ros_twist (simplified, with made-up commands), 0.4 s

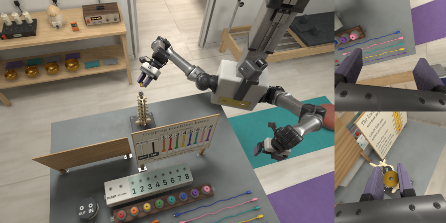R 308 -574 408, 76 -39 -52, -45 -89 0, 27. L 560 80 393, 0 0 -100, 0 100 0, 94. Base. Camera 1002 -340 1258, -54 -7 -84, -20 98 5

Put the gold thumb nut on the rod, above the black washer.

right_twist: {linear: {x: 0.044, y: -0.003, z: -0.007}, angular: {x: 0.00, y: 0.00, z: 0.00}}
right_gripper: {position: 0.015}
left_twist: {linear: {x: 0.000, y: 0.000, z: 0.000}, angular: {x: 0.00, y: 0.00, z: 0.00}}
left_gripper: {position: 0.094}
cmd_vel: {linear: {x: 0.000, y: 0.000}, angular: {z: 0.000}}
